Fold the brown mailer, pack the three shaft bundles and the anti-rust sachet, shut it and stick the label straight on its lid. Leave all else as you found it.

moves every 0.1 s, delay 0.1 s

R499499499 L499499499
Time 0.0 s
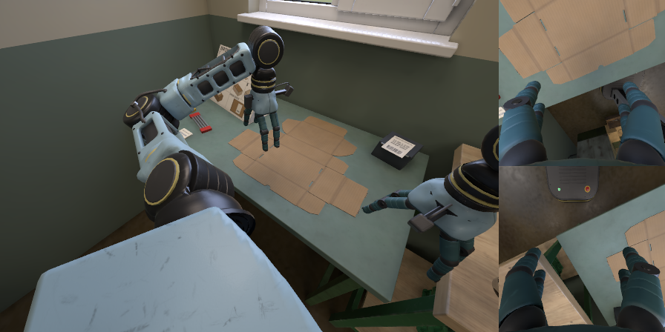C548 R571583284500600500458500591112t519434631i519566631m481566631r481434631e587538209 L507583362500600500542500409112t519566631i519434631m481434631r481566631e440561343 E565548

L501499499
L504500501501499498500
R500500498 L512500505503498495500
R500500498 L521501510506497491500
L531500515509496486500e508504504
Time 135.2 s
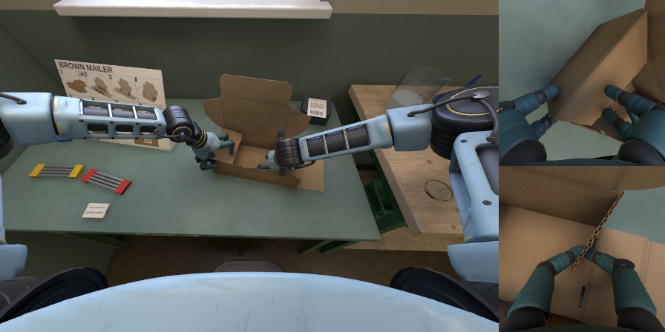C557 R524641346500588547600499503000t522496630i519509631m481569628r481433625e585550302 L474629344535591521577459549057t519536619i519463619m481464619r481537619e400543294 E500557

Lm500500499
L501503500498500503500i500500501r500488491
L501508500495500508500i500500501m500499500
L500513499492500513500r500489492
L500518499490501516500r500492496
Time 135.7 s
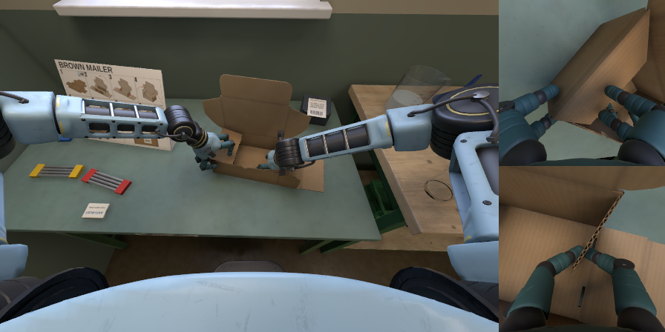C557 R524641346500588547600499503000t522496630i519509631m481569628r481433625e585550302 L474630344530593519579464550058t519537619i519463620m481464618r481527612e403542296 E500557

L499521499489501517500r500490498
L499522499489500517500m500501500r500497499
L498521498490500516500t500495499i500507499m500508499r500497498
L498519498491500514500t500494498i500508498m500509498
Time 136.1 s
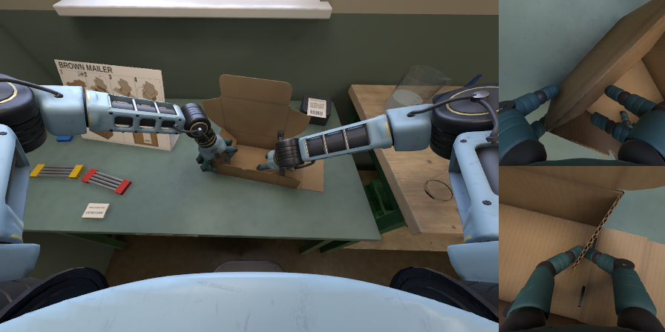C557 R524641346500588547600499503000t522496630i519509631m481568628r481433625e585550302 L473637343513599507584485553057t519537619i519463620m481463619r481519609e413544302 E500557

L497516498493500511500
L497513498496500508500t500495498i500505497m500506497r500498498
L496512498t500495498i500505497m500506497r500497498
L496510498t500494498i500505497m500506497r500496499
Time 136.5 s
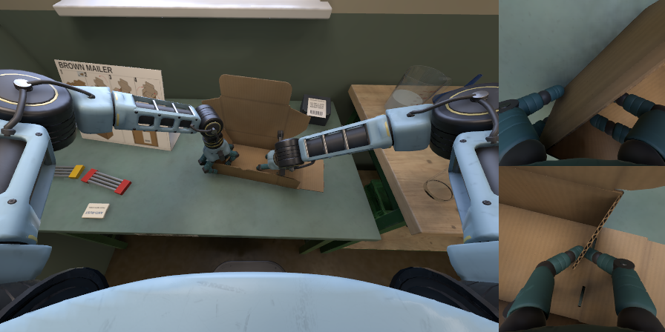C557 R524641346500588547600499503000t522496630i519509631m481568628r481433625e584550302 L472641342501600500585499553045t519532617i519471617m481471616r481518607e419547304 E500557

L496508499t500493497i500505497m500506497r500496499
L495507498t500492497i500506497m500505497r500496499
L495506498499499500500t500492496i500506497m500505497r500496499
L495505498t500491495i500506496m500506496r500496498
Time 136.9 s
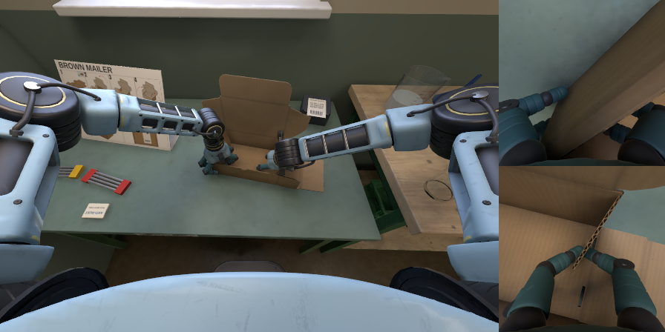C557 R524641346500588547600499503000t522496630i519509631m481568628r481433625e584550302 L471644341500600500585500553035t519529614i519477613m481477613r481513605e418547304 E500557

L496505499t500491495i500506495m500506496r500496498
L497505499t500489493i500508493m500507495r500492498
L498507500t500490493i500508493m500506495r500492498
L498509500t500490493i500507493m500506495r500493498
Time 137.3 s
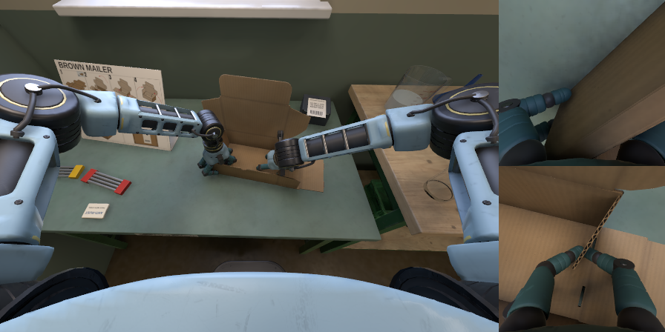C557 R524641346500588547600499503000t522496630i519509631m481568628r481433625e584550302 L470645341500600499585501553027t519524610i519481609m481481609r481507604e418548304 E500557

L498511501t500489494i500509493m500508495r500492498
L498513501i500509494m500508496r500492496
L498514500t500491495i500510494m500510493r500493498
L498514500
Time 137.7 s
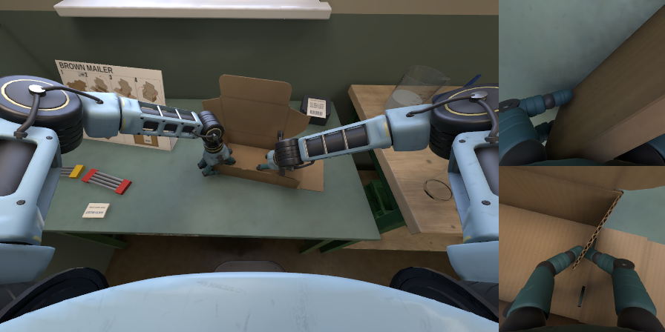C557 R524641346500588547600499503000t522496630i519509631m481568628r481432625e584550303 L470645342499600500585500553021t519519607i519482607m481482607r481503603e419549305 E500557

Li500511493m500511493r500493497
Lm500512493r500492497
Lt500495496i500511492m500512492r500492496
Lt500494496r500491496
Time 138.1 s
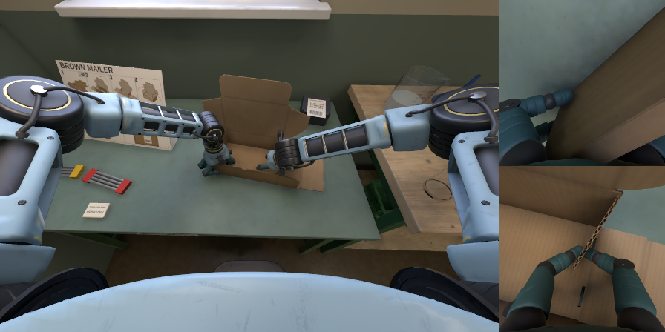C557 R524641347500588547600499503000t522496630i519509631m481568628r481432625e584550303 L470645342499600501584501554017t519516607i519483607m481483607r481503603e419549305 E500557

L499513500t500496497i500509494m500510494r500493497
L499510501t500499499i500503498m500503498r500498499
L499507501t500502500i500499500m500499500r500501500
L499504502t500503500i500498500m500498500r500502500
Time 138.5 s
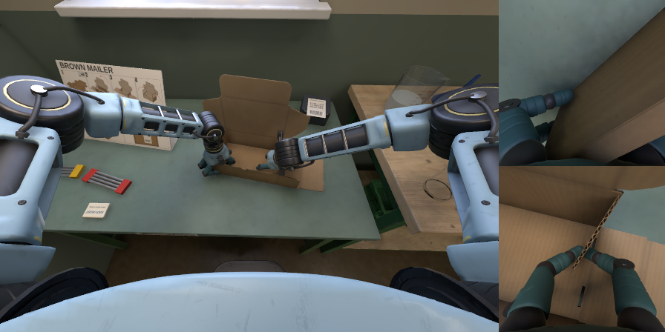C557 R524641346500588547600499503000t522496630i519509631m481568628r481432625e584550303 L470645342498600501584501554018t519516607i519482607m481482607r481504603e419549305 E500557

L499502503
L499501503
hold
L497502503
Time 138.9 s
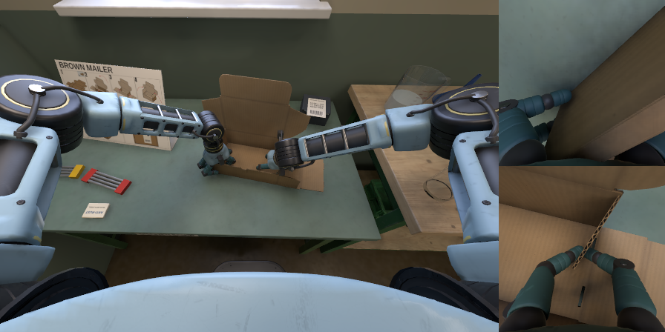C557 R524641346500588547600499503000t522496630i519509631m481568628r481432625e584550302 L470645342499600501585501553023t519519607i519480607m481480607r481505603e419548305 E500557

L496503504
L496506504
L496509504t500499499
L497512504i500501500
L497515503498500499500i500502500
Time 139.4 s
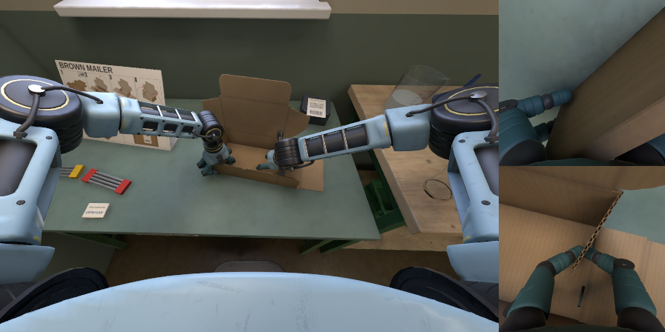C557 R524641346500588548600498503000t522496630i519509630m481568628r481432625e584550303 L469645342499600501585501553023t519519607i519480607m481480607r481505603e419549305 E500557

L496516502496500501500m500501500
L496516499493500502500
L496516498490500504500t500498499i500501500
L496515497489500504500m500501500
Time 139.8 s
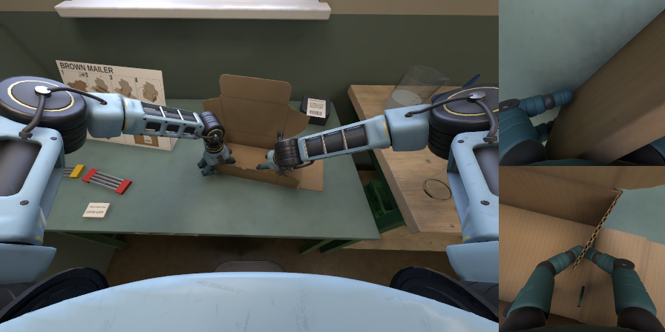C557 R524641347500588548600498503000t522496630i519509631m481568628r481432625e584550303 L469646343496600500585504553021t519519607i519482607m481480607r481505603e420549306 E500557

L496515497490500503500m500501500
hold
L497516499
hold
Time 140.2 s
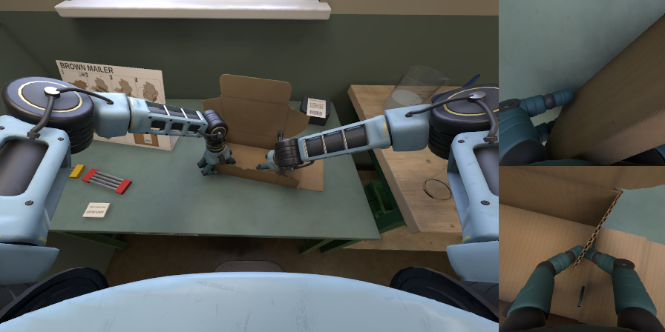C557 R524641347500588548600498503000t522496630i519509631m481568628r481432625e584550303 L469646342492600496584508553020t519519607i519483607m481481607r481507603e422550306 E500557

hold
Lt500498498
Lr500498499
hold
Rt498516490i500464474r500503501 Lt500497498
Rt499502499i500482492r500503502 Lm500499500r500497499
Rt499471507i500518506m500498503r500502505
Rt498452504i500549503r500499504
Rt498449499r500504505
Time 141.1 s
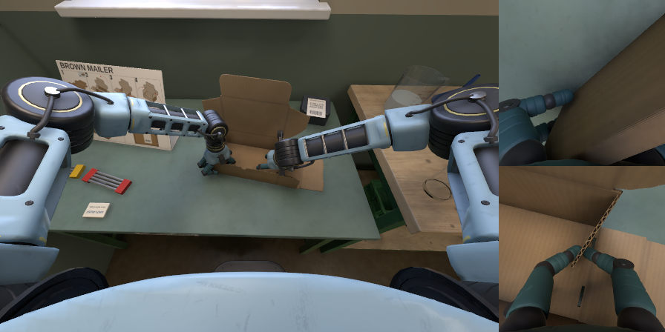C557 R523641347499588548600499504018t521480636i519515634m481568629r481433627e584550303 L469646342493600496584508553020t519519607i519483607m481480607r481506604e422550307 E500557

Rt498467496i500535498m500498502r500503504 Lt500497498r500497499
Rt499482496i500522495r500501503
Rt499492497m500497502r500501502
hold
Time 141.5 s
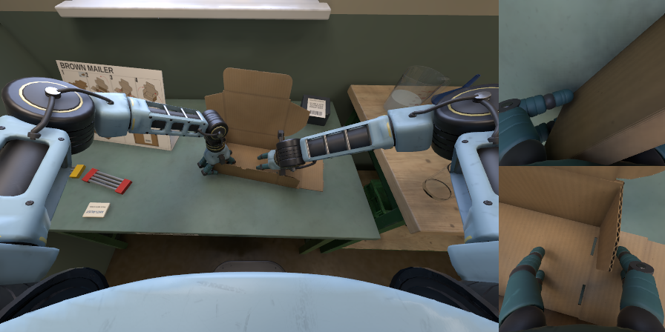C557 R523641347497588548600500504109t519436632i519561633m481568630r481433631e585550303 L469646342493600496584508553020t519519607i519483607m481480607r481506604e422550307 E500557

Rm500496502
Rr500502501 Lr500496498
R502510501t500512500i500489499m500485501r500513500 L498514500495500499500t500497497
R502499500 L499511501497500497500
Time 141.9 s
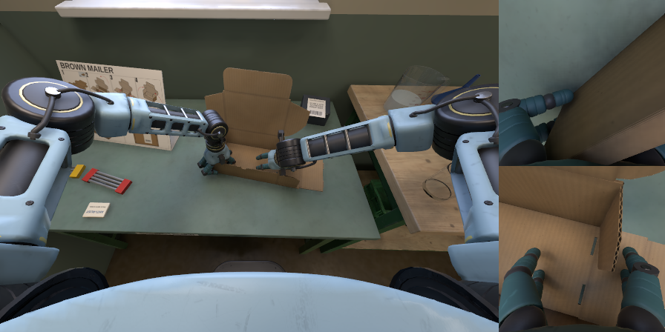C557 R524641346498588548600500504110t519437631i519563632m481568630r481433630e585550303 L469646342493600496584508553020t519519607i519483607m481480607r481506604e422550307 E500557

R501488500t500512500i500489499r500514501 L501507502500500495500
R501476500t500511500i500489500m500483502r500517502 L502504503502500494500
R501466498t500512496i500488497m500486501r500514501e509478494 L502502502502500494500m500501500e493498499
R503459492t500512490i500488492m500488497r500512496e511473492
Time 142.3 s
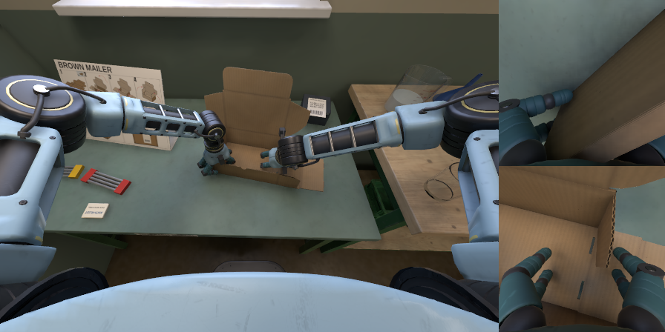C557 R524634344497588548600501504077t519454630i519548631m481551631r481450631e588546300 L470645342498600501585502553020t519518607i519482607m481480607r481503603e419548304 E500557

R505453486t500507491i500490490m500488491r500511490
R508449482t500505492i500494491r500507492 Li500502499r500500499
R507456481498504501500i500496494m500494491r500506491 Lm500502499r500501499
R505471484496511503500t500502499i500497500m500497500r500503500 Lr500501500
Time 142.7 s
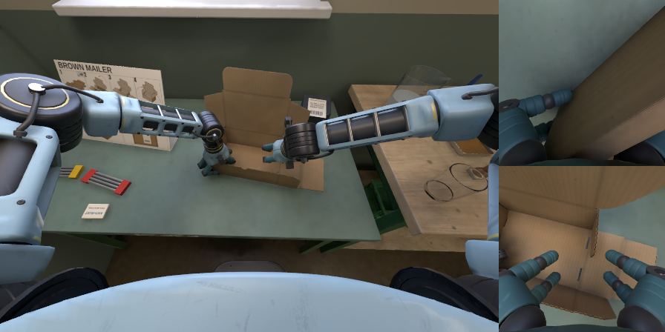C557 R526619339497588548600501504058t519463620i519538620m481538623r481462622e593537295 L470645341499600501585500553020t519518607i519481608m481479607r481503602e419548304 E500557

R503486486494518506500t500505498i500492498m500492499r500509499 Li500503498r500501500
R502495488493522507500t500500499i500500499m500499497r500501498 Lm500503499r500501501
R501498488493523508500 Lt500499497r500502501
R501499488493523508500 Li500503498
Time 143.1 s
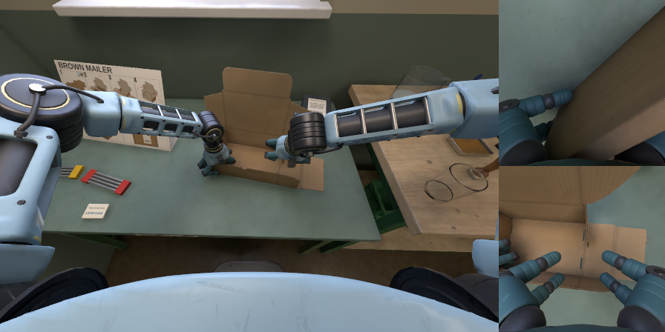C557 R527616335500591542598508482054t519465618i519535619m481535620r481465620e595537294 L470646341499600500585501553021t519518607i519482607m481480607r481505602e419548304 E500557

R501499488493523508500e500501500
R501499488492523508500r500499499 Li500504498m500503498
R501499490493519506500
R501499494496512504500
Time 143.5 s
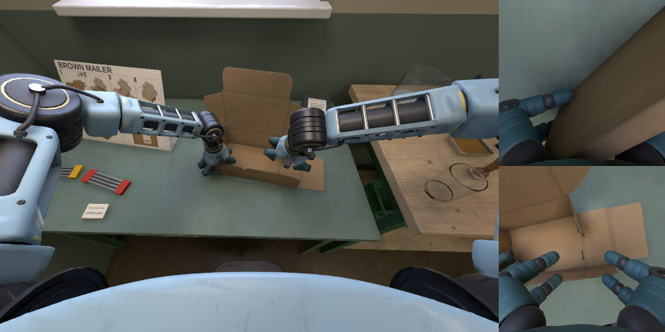C557 R527615331502594534589514456057t519464618i519537619m481536619r481464619e596537293 L470645341499600500585501553021t519519607i519482607m481480607r481506603e419548304 E500557

R500500497498506502500 L500503500
hold
hold
hold
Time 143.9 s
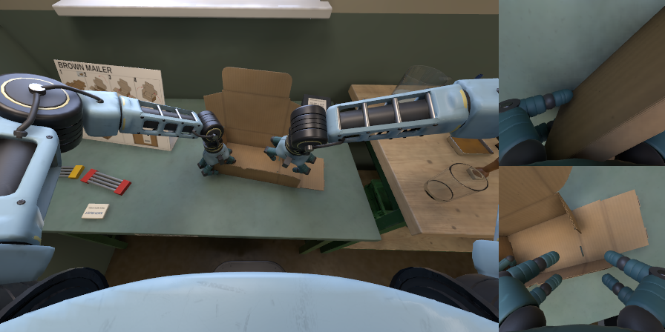C557 R527615330502594533587515453057t519464618i519537619m481536619r481463619e596537293 L470645341499600500585501553020t519519607i519482607m481480607r481506603e419548304 E500557

Lt500497496i500504497
hold
hold
R500501500
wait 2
L500501500t500503499i500497500m500497502r500515504
L500499500t500505500i500495500m500495503r500517505
L500498501499499499500t500506501i500494501m500494503r500516505
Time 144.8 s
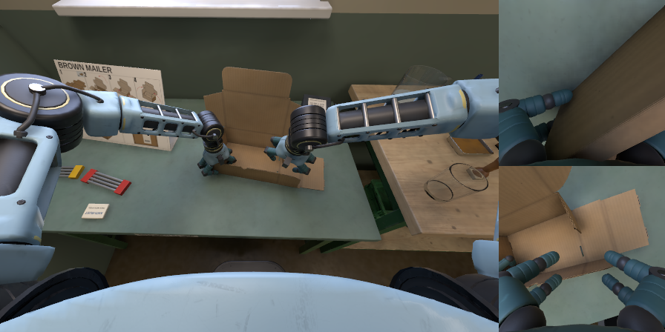C557 R527615330502594533587515453057t519464618i519537619m481536619r481463619e596537293 L470645341499600500585501553026t519522607i519480607m481478608r481516606e419548304 E500557

L499497501499500499500t500505501i500495501m500494503
L497497500500505499500t500504502i500497502m500495502r500505502
L495498500500512499500t500504502i500498502
L494499500500517500500t500504502m500499501
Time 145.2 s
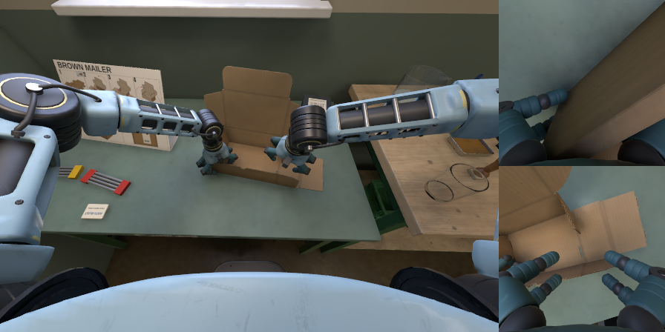C557 R527615330502594533587515453057t519464618i519537619m481536619r481463619e596537293 L469644341500600500587500549034t519525609i519475609m481473611r481524609e418547303 E500557

L493500501500519500500
L494500502500520500500t500503501
L496500503500520500500m500500499
L498500505500520500500t500500499i500501500m500501500r500499500
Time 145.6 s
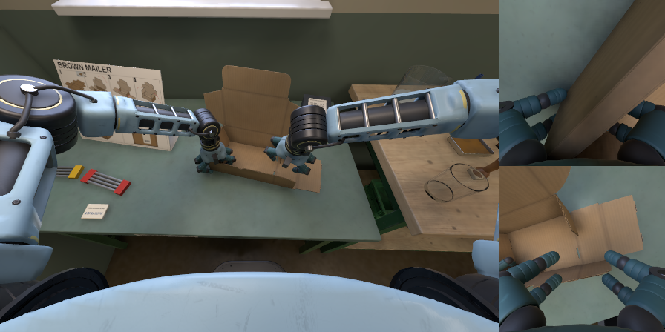C557 R527615330502594533587515453057t519464618i519537619m481536619r481463619e596537293 L467644342500600500596500529036t519527611i519475610m481473612r481525609e417548303 E500557

L499500508500520500500t500497498i500504498m500504498r500496498
L501500512500520500500t500495498i500508497m500507498r500493497
L502500515500520500500i500507497
L504500516500520500500m500503498
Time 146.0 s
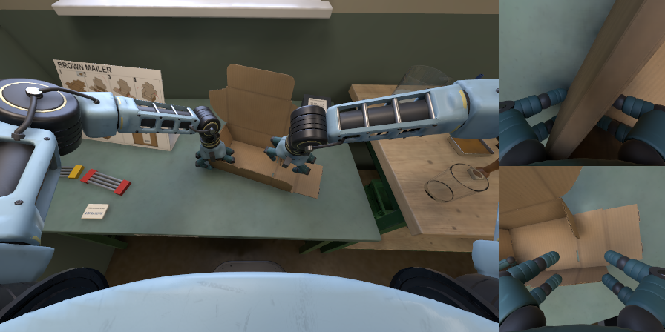C557 R527615330502594533587515453057t519464618i519537619m481536619r481463619e596537293 L468645346499600499600501507030t519523609i519478609m481478610r481521608e418550303 E500557

L504500517500520499500t500498499m500500499r500497500
L504499518500520499500i500504499m500498500
L504499517501519499500i500503499r500499501
L502499512501513500500t500499499m500498500
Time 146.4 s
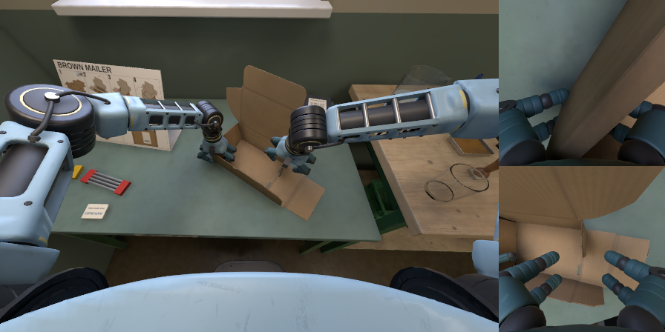C557 R527615330502594533587515453057t519464618i519537619m481536619r481463619e596537293 L469644352500600499599500483029t519523609i519478609m481478609r481520609e422553304 E500557

hold
L500500501i500502499
L500500499500501500500t500500501m500499500r500499500
hold
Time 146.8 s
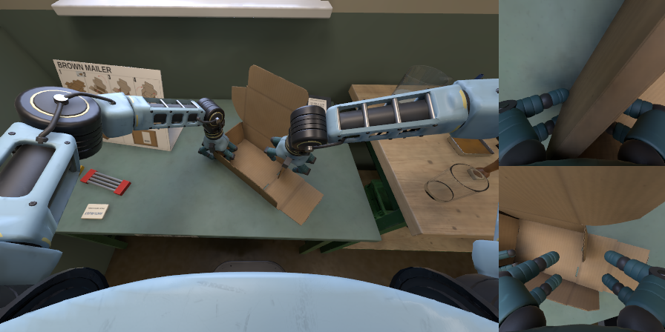C557 R527615330502594533587515453057t519464618i519537619m481536619r481463619e596537293 L469644354500600500598500479029t519523609i519478609m481476609r481520609e423553304 E500557

hold
Lr500500499
Lt500496497i500508496m500505498r500495497
L500500499500500502500t500491494i500515490m500513493r500487492
L500500499500500503500t500486490i500522483m500520487r500481485
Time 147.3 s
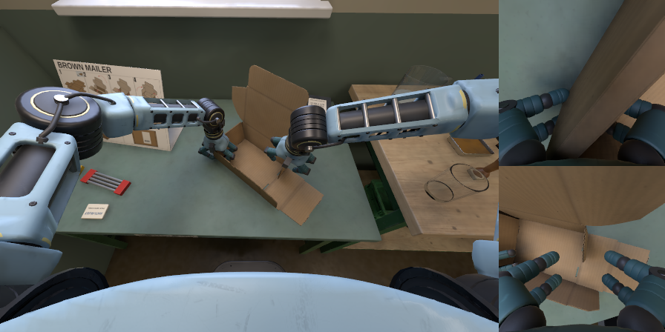C557 R527615330502594533587515453057t519464618i519537619m481536619r481463619e596537293 L469645354500600499598500479024t519520607i519480608m481481607r481517607e423553304 E500557

L500500499500500503500i500521483r500482486
L500500499500501503500t500487492i500520485m500511495r500485491
L500500498499501503500m500509496
L499500498499501504500t500492494
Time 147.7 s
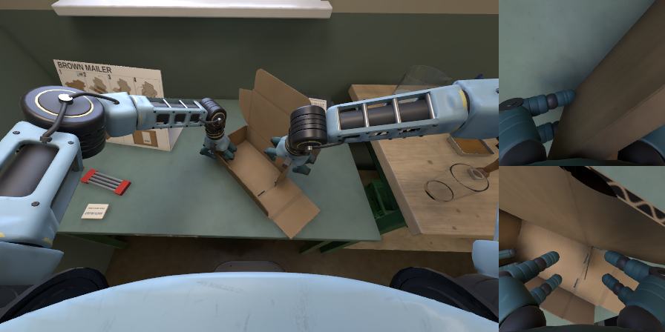C557 R527615330502594533587515453057t519464618i519537619m481536619r481463619e596537293 L469645354496600500598503480010t519512606i519486607m481488605r481512605e425553305 E500557

L499501498499501504500m500509494r500485489
L499501498499501504500m500509494r500485489
L499501498499502504500t500494495m500509495r500486490
L499501498499502504500m500508495
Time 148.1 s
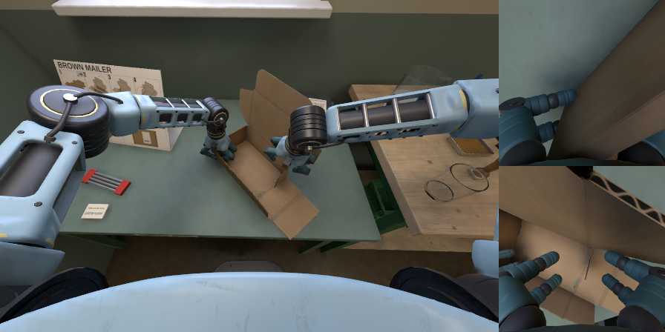C557 R527615330502594533587515453057t519464618i519537619m481536619r481463619e596537293 L469644354494600499598506480010t519513606i519487607m481488606r481512605e426553305 E500557

Li500516484
L499504498
L499507498
L499511498
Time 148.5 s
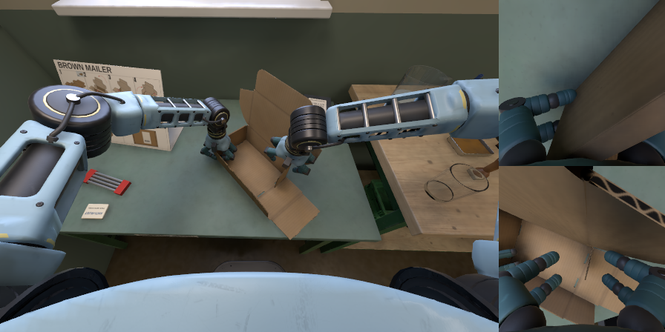C557 R527615330502594533587515453056t519464618i519536619m481536619r481463619e596537293 L469645354493600499598507480010t519513606i519487607m481488606r481512605e427554305 E500557

L500513498t500494496m500507496
L500515498t500494494i500515487m500510490
L499515498
hold
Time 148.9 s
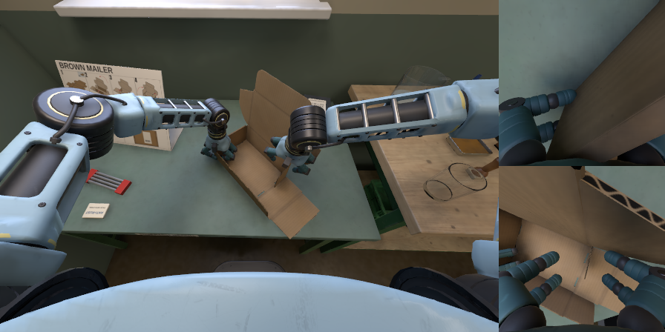C557 R527615331502594533587515453057t519464618i519536619m481536619r481463619e596537295 L469645355493600499598507480010t518512606i519486607m481488605r481512604e427555307 E500557

hold
R499500499500498500500 L500512499499501502500
R498500496500497500500 L500509499
R498500494500495500500 L500506500499501501500
R498500493500495500500 L501503499499500501500
